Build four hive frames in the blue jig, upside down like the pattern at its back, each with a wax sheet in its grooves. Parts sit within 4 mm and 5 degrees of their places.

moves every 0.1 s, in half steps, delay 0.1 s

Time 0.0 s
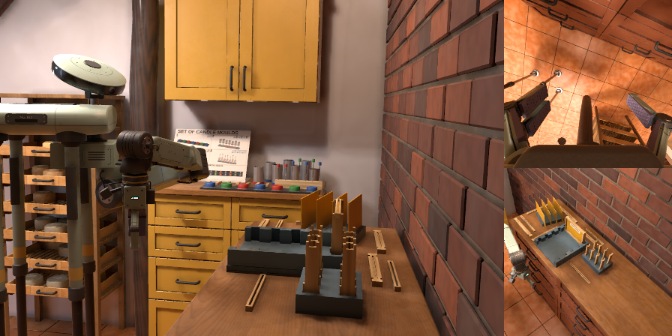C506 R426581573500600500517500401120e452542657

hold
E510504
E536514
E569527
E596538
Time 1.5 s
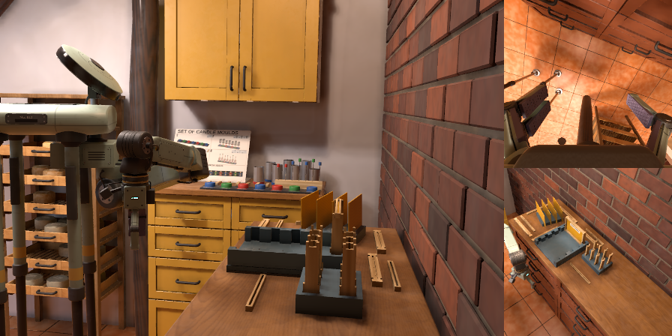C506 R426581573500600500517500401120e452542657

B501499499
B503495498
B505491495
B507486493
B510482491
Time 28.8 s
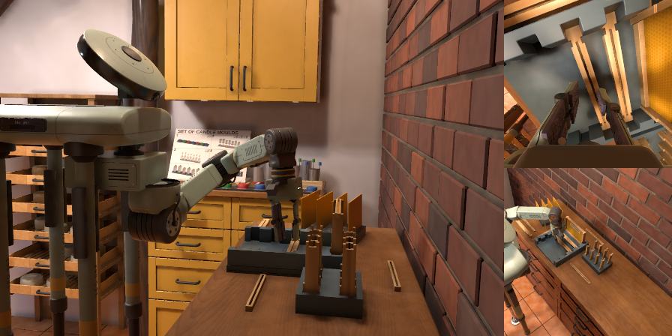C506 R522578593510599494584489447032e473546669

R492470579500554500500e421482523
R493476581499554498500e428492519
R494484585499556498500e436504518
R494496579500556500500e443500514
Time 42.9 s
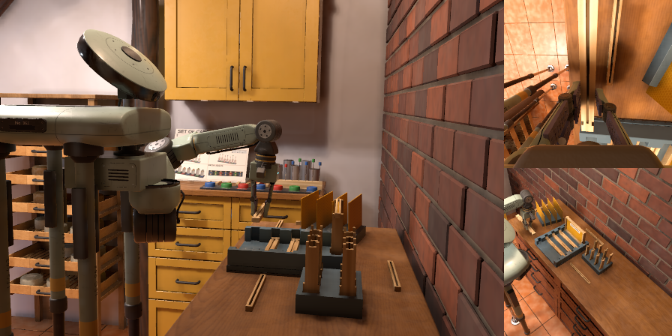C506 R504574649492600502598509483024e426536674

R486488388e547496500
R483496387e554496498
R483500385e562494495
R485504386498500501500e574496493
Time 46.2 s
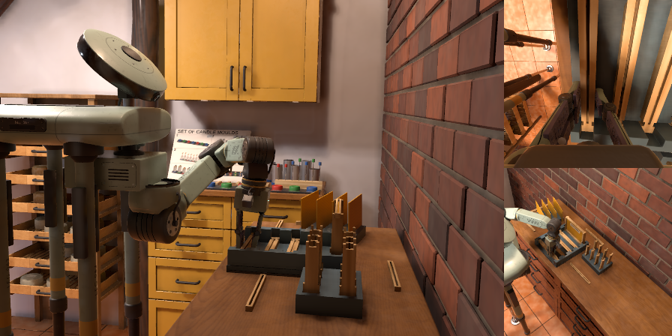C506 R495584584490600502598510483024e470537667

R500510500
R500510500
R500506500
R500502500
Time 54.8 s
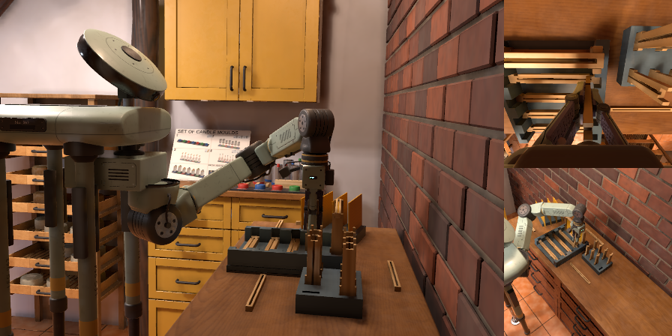C506 R535567564500600500483500401009e500535642

hold
R500500500
hold
hold
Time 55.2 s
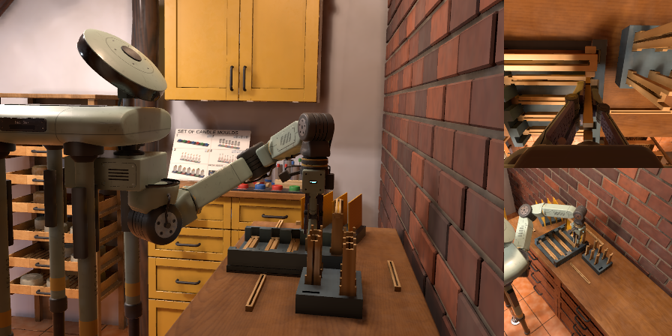C506 R535568563500600500483500401009e501536641

R501500497
R501502496
R501508496
R499510498
R500510500
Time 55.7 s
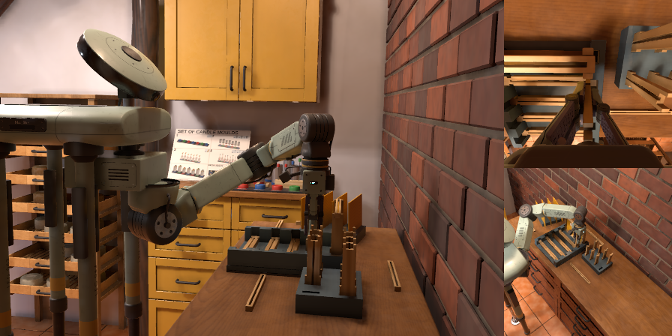C506 R535569562500600500483500401009e501536641

R500510500
R500512500
R500512500
R500510500
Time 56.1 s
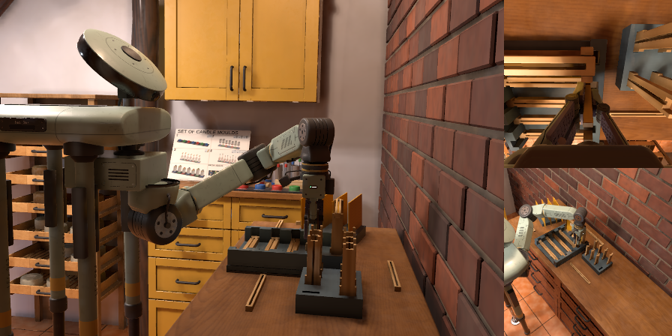C506 R535571562500600500483500401009e502538641

R500510500
hold
hold
R500502500500500500515
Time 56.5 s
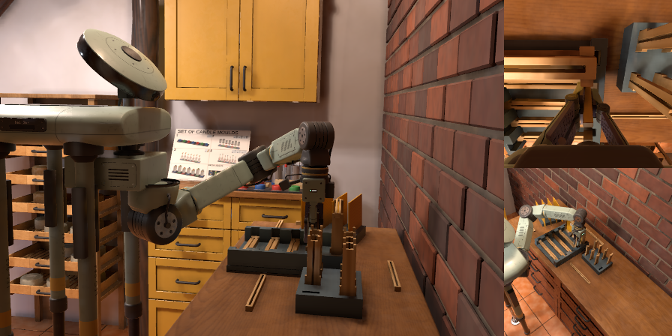C506 R535573562500600500483500401009e502539641

hold
hold
hold
hold
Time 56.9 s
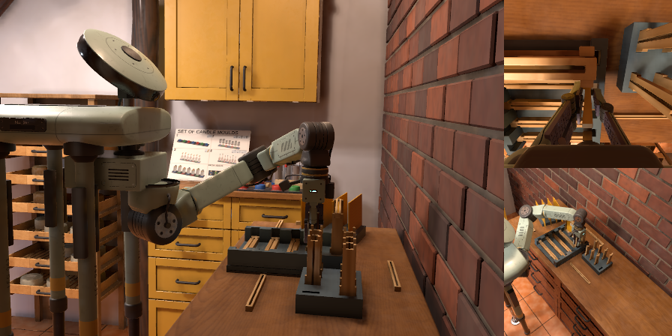C506 R535573562500600500483500401021e502539641

hold
R496498501
R481490507
R463478511
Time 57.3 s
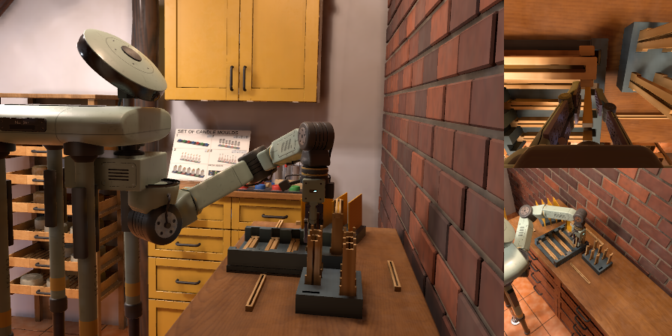C506 R535573562500600500483500401024e502539642

R448462508
R442450497
R460444472
R484442444e511452447
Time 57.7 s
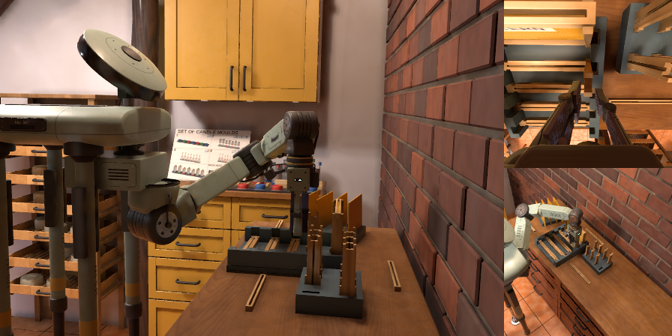C506 R525566563501600500483500401024e498535644

R514448421e525452421
R537456406e534460403
R550466402
R560476400
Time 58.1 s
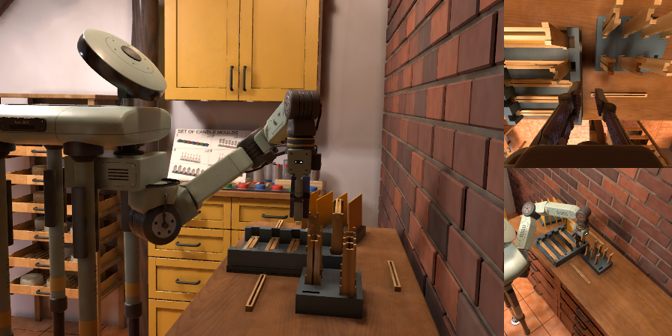C506 R527554547500600501483500401024e503525628

R565490401
R563500403
R555506410
R546510420
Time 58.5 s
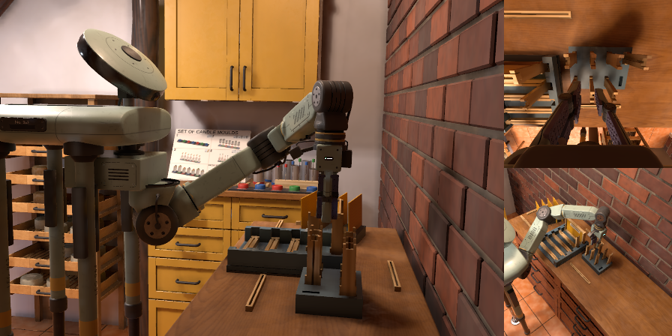C506 R540551525499600501483501401024e510523603

R535514443
R526514465
R514508485
R505504496
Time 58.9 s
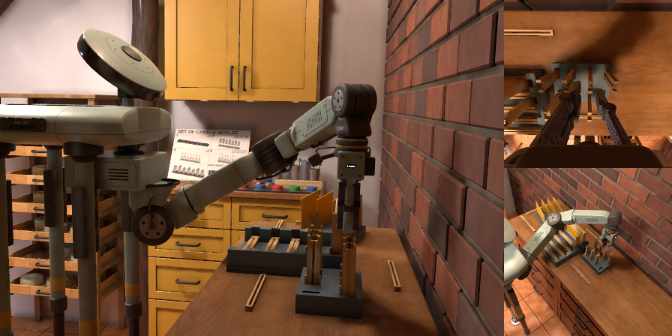C506 R548553512499600501483500401024e512525588

hold
R500500500
R500502500
R500520500
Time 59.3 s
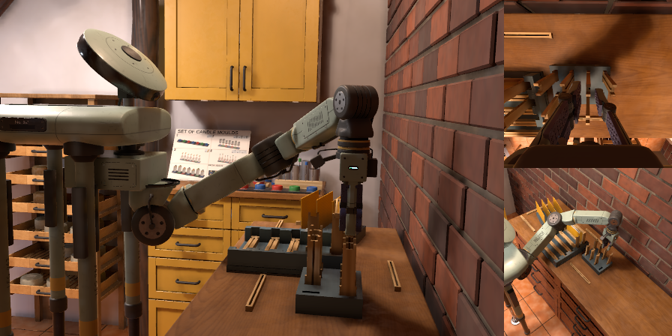C506 R548553512500600500483500401024e512526588

R500540500
R502560499500502500500
R500570500
R500568500
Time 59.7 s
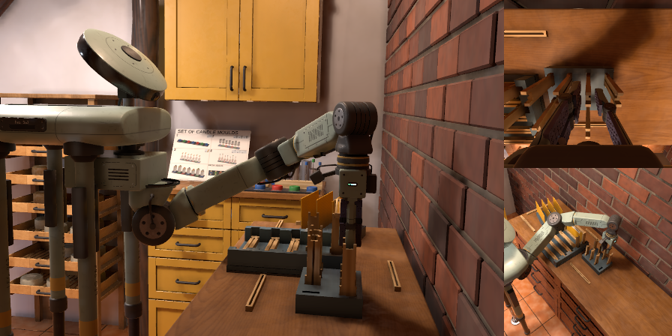C506 R548563512500600500482500402024e514529590

R500560500
R500544500
R500526500
R500510500
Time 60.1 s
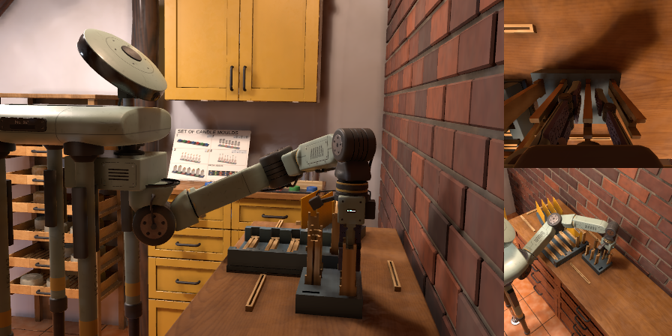C506 R548575512500600500482500402024e517535594

hold
hold
R500498500498500501476
hold
R500500500500500500500
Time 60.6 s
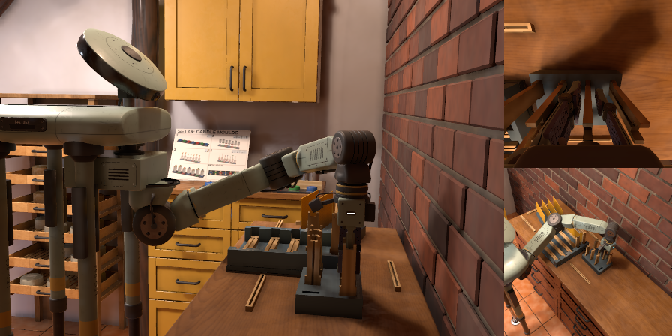C506 R548576512500600500482500402024e517535594

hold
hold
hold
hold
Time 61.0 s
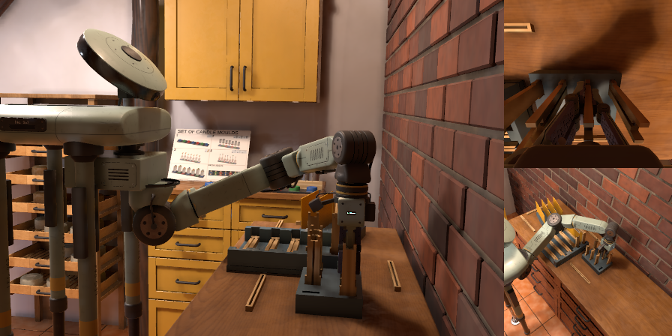C506 R548576512500600500482500402009e517535594

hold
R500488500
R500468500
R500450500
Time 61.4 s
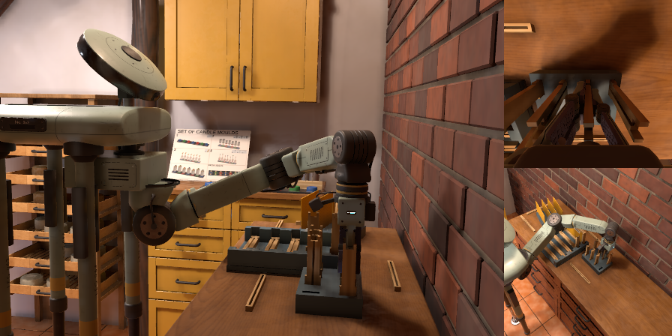C506 R548575512500600500482500402009e517535594

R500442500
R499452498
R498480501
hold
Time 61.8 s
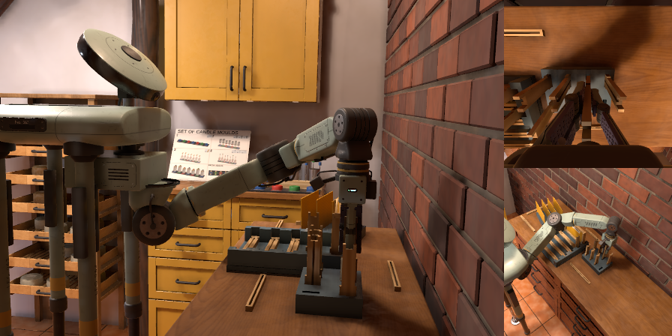C506 R548564512500600500482500402009e515531591

R500500500
hold
R496490508e494488506
R488472521
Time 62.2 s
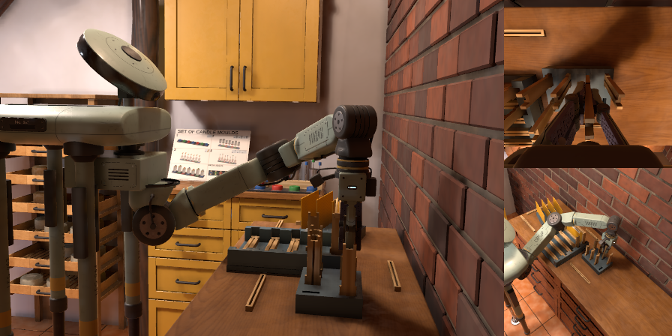C506 R548563512500600500482500402009e515530591

R469448532
R443430537
R416434532
R397454519e488486532
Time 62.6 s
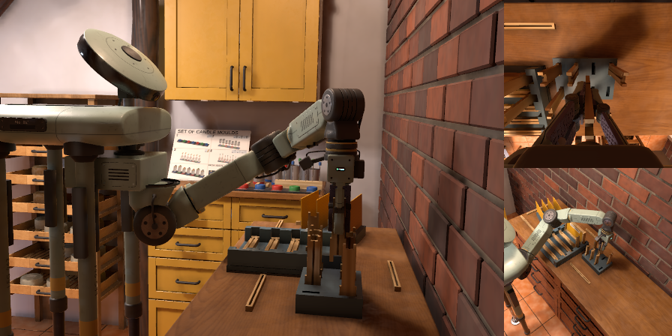C506 R541553518501600499482499402009e511524597

R398480523e496502535
R422502544501500504500
R452516574
R479524603499500504500
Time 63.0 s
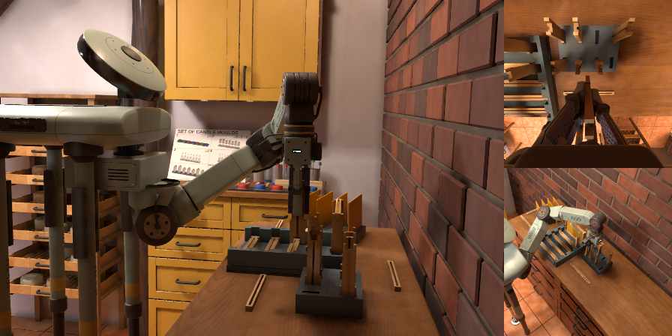C506 R521547525501600500482500402009e508522607

R500528621e477534614
R517528626e465532612
R527526624e464538604
R535526623501498502500e459538595
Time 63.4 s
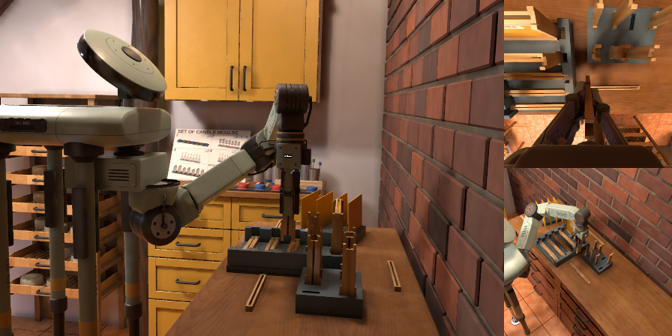C506 R520553549500600499482499402009e503529631

R540528619e440516587
R544528618e436512578
R548526619e436508565
R551528616e445510553
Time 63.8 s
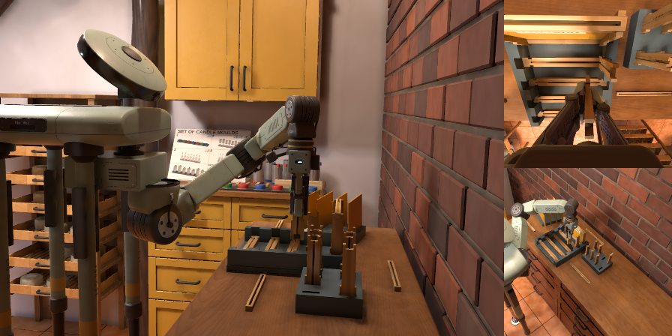C506 R528559576499600498483498401009e491534651

R551528607e458518542
R547528598e460504531
R542526583e467500522
R529516558e484506514
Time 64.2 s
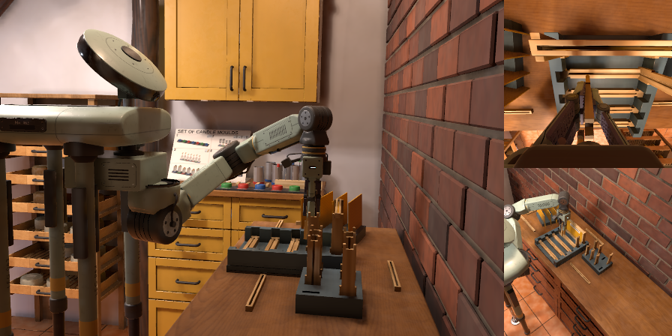C506 R539565600499600498483498401009e481537661

R517510530e494506506
R508504512
R503500501500500500500
R500500500
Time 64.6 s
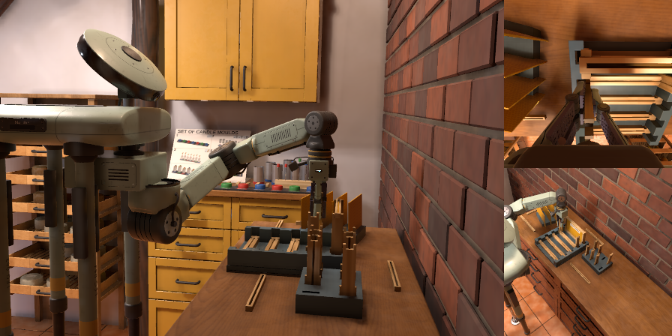C506 R544567608499600499483499401009e478538662

hold
hold
R501502502
R501506502
R501508502
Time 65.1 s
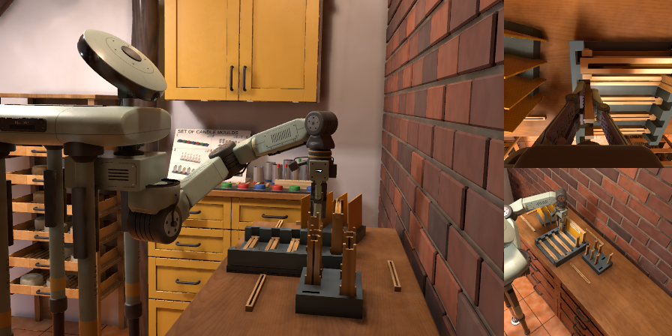C506 R544568609499600499483498401009e478538663

R500510500
R500510500
R500510500
R500510500
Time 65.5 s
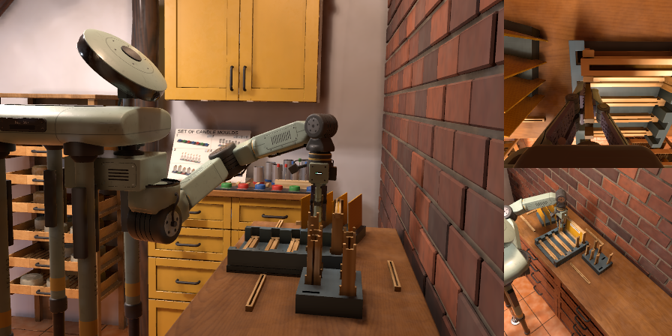C506 R544570609499600499483499401009e478539663

R500510500
R500510500
R500508500
R500504500
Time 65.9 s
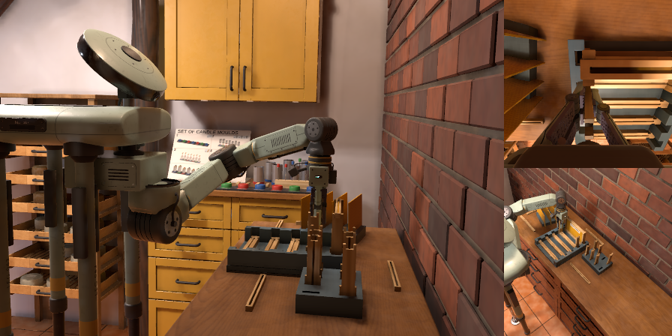C506 R544572609499600499483498401009e478540664

hold
hold
R500502500500500500515
hold
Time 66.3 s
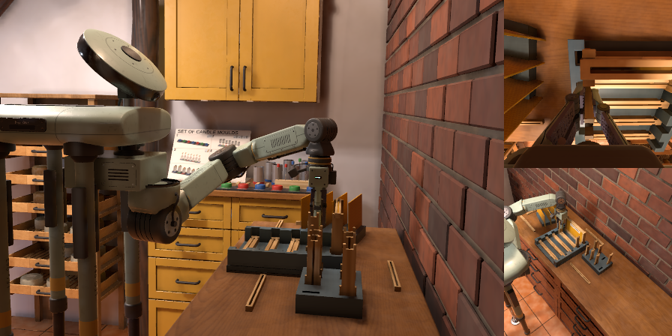C506 R544572609499600499483498401009e478540664

hold
hold
hold
hold
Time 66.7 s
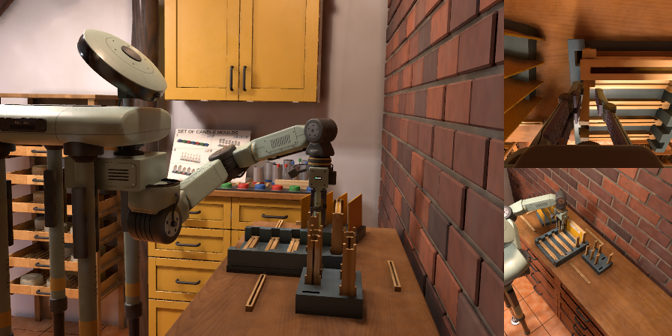C506 R544572609499600499483499401024e478540664

R486498503
R463494511
R438486505
R418476489
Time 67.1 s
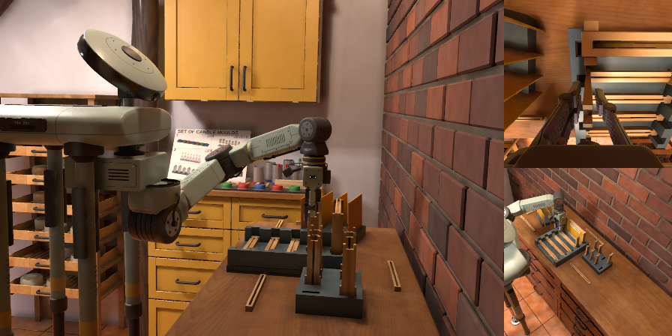C506 R538571610499600499483499401024e475540666

R415468458
R432462420e496456482
R451462392e524440460
R473464380e547440441
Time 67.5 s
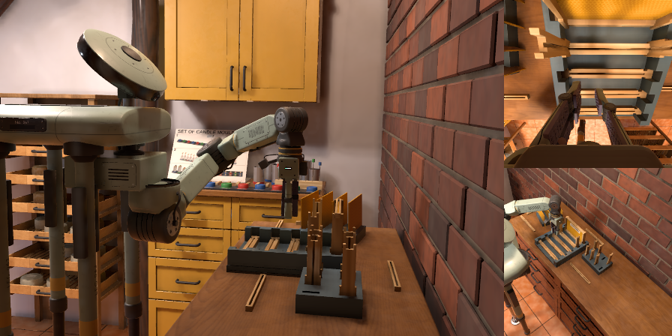C506 R522564598500600499483499401024e469535667

R490466374e566450428
R502470372e586472419
R512474371e600490410
R520476370e599494397
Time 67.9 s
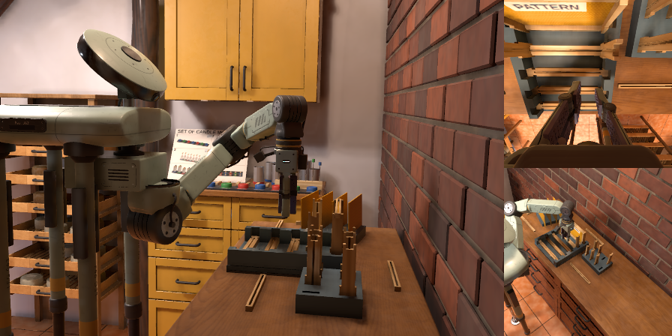C506 R520557571499600499483499401024e482525652

R528480374e593504391
R532482374499500498500e576498384
R541486375e554488381
R549490379e540488380
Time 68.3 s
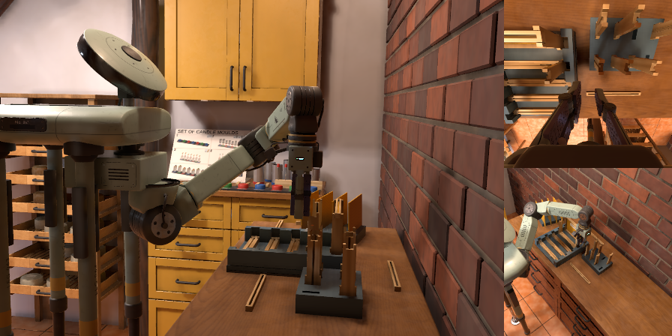C506 R526553543499600500483500401024e502524627

R553492380e546512371
R557494380e538520368
R557500385499502498500
R552504395
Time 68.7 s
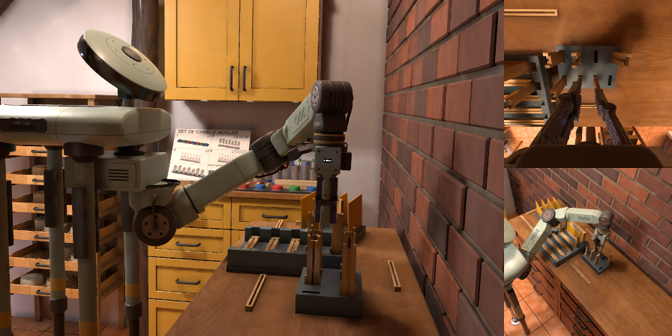C506 R538551517498600500483500401024e511525599

R542508415499500496500
R531512443
R518510468
R511504488499500496500
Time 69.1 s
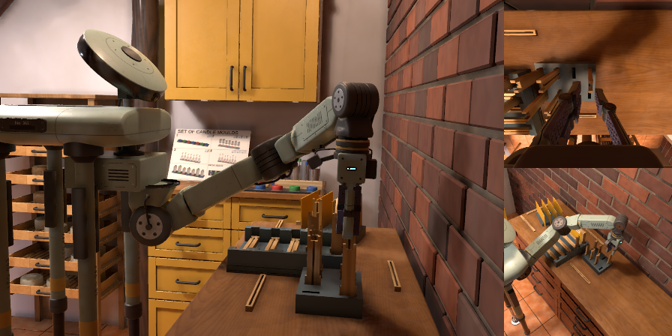C506 R546553501499600500482500402024e512527577

hold
hold
R500500500
R500510500
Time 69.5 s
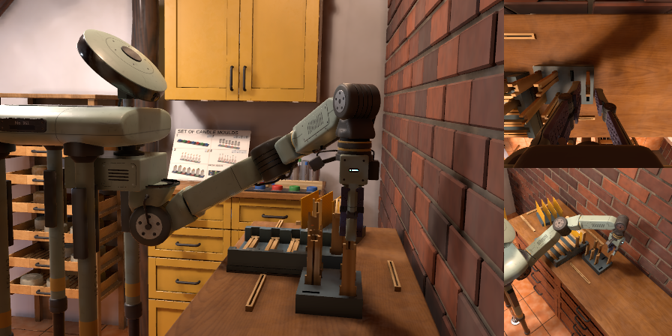C506 R546553500500600500482500402024e511528575

R500530500
R500550500
R500566500
R500570500
